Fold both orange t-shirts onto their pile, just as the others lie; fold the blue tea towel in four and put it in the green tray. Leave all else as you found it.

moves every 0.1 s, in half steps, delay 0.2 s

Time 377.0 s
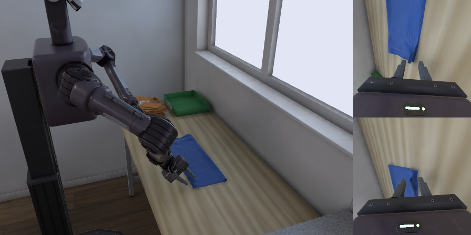C527 R513708520558578522427562472040e486606438 L480708610558578523427562472040e402604648

R490480499498500506500 L492480491
R496494499
hold
L498498499
R497498500500502500500 L500498497502500501500
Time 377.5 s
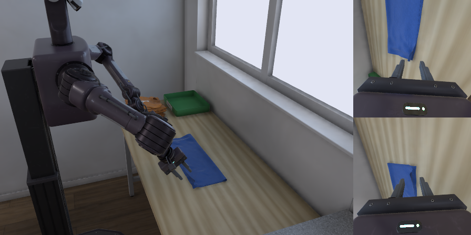C527 R510702519552583520423556470041e486604436 L478702608552583520423556470041e401602649

R493494502503506503500 L505494494502506504500
R489490504506512505500 L514488491503514508500
R486486507511520509500 L522482484507522514500
R481484510512528513500 L527478478508528518500
R479484511512530513500 L529480473508530521500
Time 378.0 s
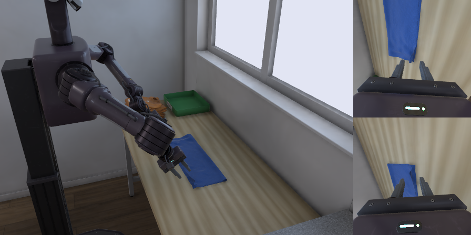C527 R509701520551584519419555477041e485605436 L480701606550585518418553477041e403602649

R480484514512530513500 L531482471508530521500
R478486516512530513500 L529484467510530519500
R478488516512530513500 L528486466510530519500e565488472
R478492518514530512500 L528490466507530519500e566486465
R478494518514530512500 L527492463507530519500
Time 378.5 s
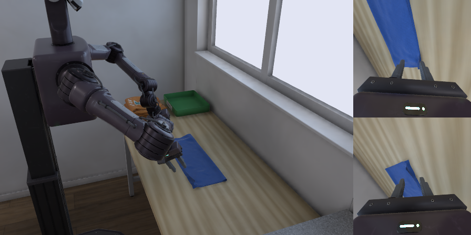C527 R503697524545588516411544508041e484610438 L489696598538592513407537506041e417600644

R480496520512530513500 L526496459508532518500
R479500521514530515500 L527498457507534517500
R477502523517530515500 L528502456504534517500
R479500524515532513500 L528502453502534515500
R479502524514532515500e502516525 L528502450504534514500
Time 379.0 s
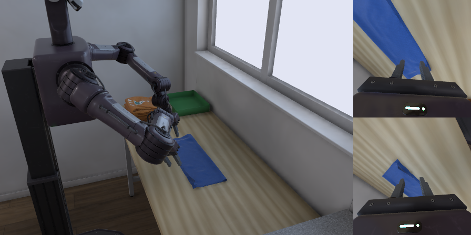C527 R498697530538591516412530538041e484616443 L497695588524596510409519537041e433598634

R479504527514530515500 L528504447504532514500
R478506528515530513500 L528508444505532515500
R476506530517530515500 L529510443505534515500
R479508530517530515500 L529512440502534515500
R479510532515530513500 L527514442502532515500
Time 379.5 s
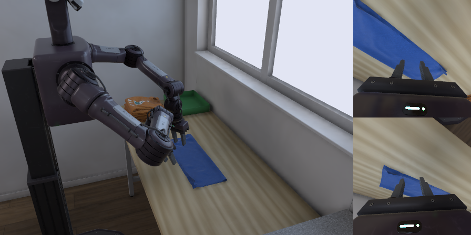C527 R492698538530593520427509568041e482623449 L506698572511599508426503567041e449598613

R482510527511524512500 L521512452504526511500
R487506521509518508500 L513508464502520507500
R491504511 L505504483
L498500496
R496498502500500500500 L497498503500500500500
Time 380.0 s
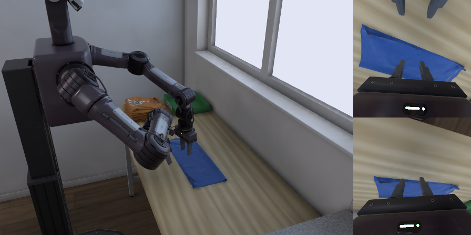C527 R489701544525594523442496581041e480627452 L512701560503600508442495581041e456600594

hold
hold
hold
B505499494
R499498502 B514498485
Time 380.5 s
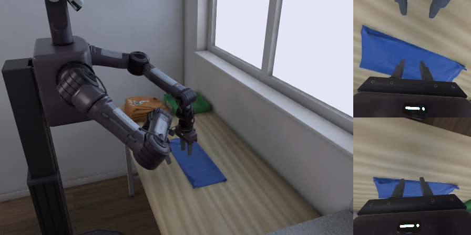C527 R489701544525594523442495581041e480627452 L512701560503600508442495581041e456600594

B524496475
B532495467
B539494461
B542493457
L496498499 B541493457
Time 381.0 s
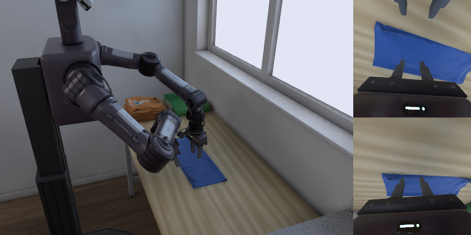C527 R505701536527594521450496587041e487627446 L529701550503600507450495587041e476600589

B538493460
B534494465
B526496472
B517498481
hold
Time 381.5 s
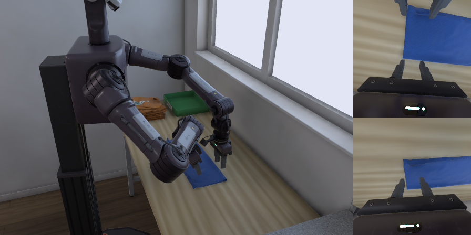C527 R524701523530594517462495593041e494627437 L551701534504600507462495592041e501600581

hold
hold
hold
hold
hold
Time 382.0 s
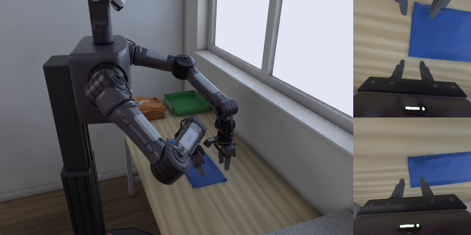C527 R526700521531594516464496593041e495627434 L553700531505600507464495593041e507600578

hold
hold
hold
hold
R497510500 L497508500
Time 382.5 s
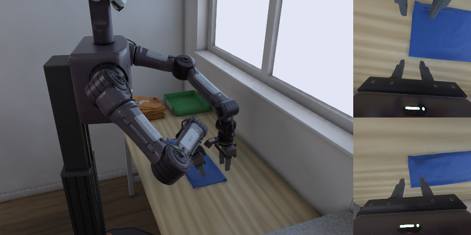C527 R527701521530594516464495593041e495627434 L553701531505600507464495593041e507600578

R498522499 L497520500500500497500
R498532499 L496532499502500494500
R498536499 L497536497501500493500
R497534500 L496534499501502493500
R497530500 L497530503
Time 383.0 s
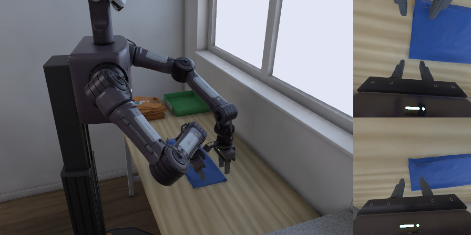C527 R527707521530594516464495593041e494629434 L553707530508599508464495593041e506603576

R499526502 L499526502501500496500
R497524500 L499522502
R497518500 L496520502
R499514502 L496516502
R497510503 L497510500500500497500
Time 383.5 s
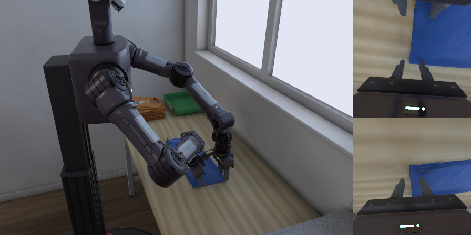C527 R527714521530594516465496593041e493630434 L553714530511599509464496593041e505607574

R497506503 L499506502
hold
hold
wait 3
L497498503
R499498502
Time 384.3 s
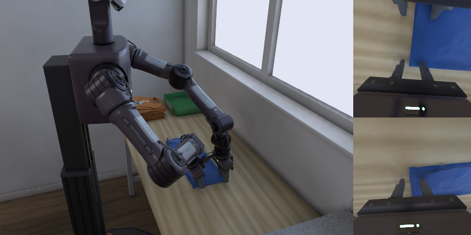C527 R527716521530594516464495593041e493630435 L553717530512599509464496593041e504609573

hold
L497498503
R499498502
hold
R499506502 L497506503
R496510502 L497514503
R496508502 L496514502
R499504502 L499506502
R499504502 L497502503
R499504502 L497504503
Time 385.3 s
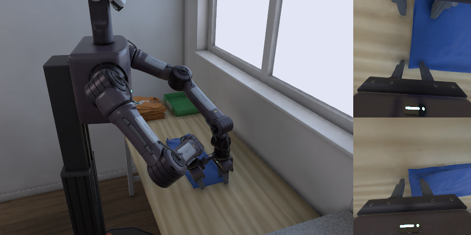C527 R527718521530594516464495593041e492631435 L553719531512599509464496593040e503610572

R500504503
R502504501
R502504501
R502504501498500499496 L497504503500500500495
R500504503 L496504505
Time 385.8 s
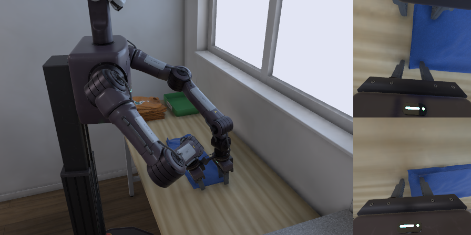C527 R527719521530594516464495593040e493631436 L553719531512599509464496593041e503611571

R499504504500500500490 L496504507502500501490
R499504507 L495504509
R498504509500500500483 L495504512500500500484
R496504507 L494504513
R496504505500500500494 L495504512500500500494
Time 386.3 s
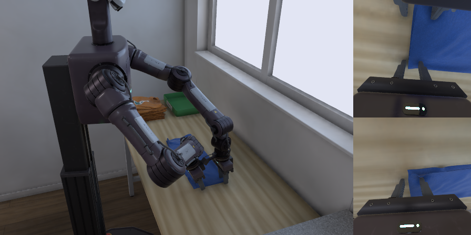C527 R527719522531594516465495593026e493631437 L553719531512599509464496593026e503610572

R495504506 L495504509
R496504505498500499494 L495504506500500500494
R495504506 L495504509
R495504506499500502496 L495504509500500500496
R493506508 L494504510
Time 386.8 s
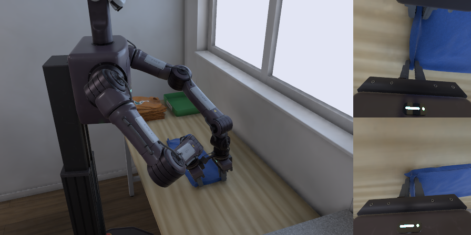C527 R527719523531594516465495593012e493632437 L553719533511599509464495593013e504610574

R495506506 L494504510500500500495
R495506506 L494504510500500500495
R493506508 L495504509500500500495
L496504507
R495504503
